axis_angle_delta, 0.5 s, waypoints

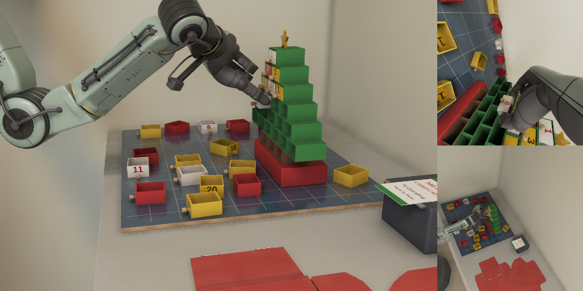R 672 -49 168, 77 -4 -64, 4 100 -1, 28, tips 19 24 149, 19 88 150, 8 54 76, -14 51 67. Base. Camera 380 -938 363, 22 93 -31, 97 -23 -1

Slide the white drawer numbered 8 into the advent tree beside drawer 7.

position: -1.9 0.2 0.0; gripper: 2.9; thumb: 0.0 -0.1 0.0; index: 0.0 0.1 0.0; middle: 0.0 -0.1 1.1; ring: 0.0 -0.3 1.1
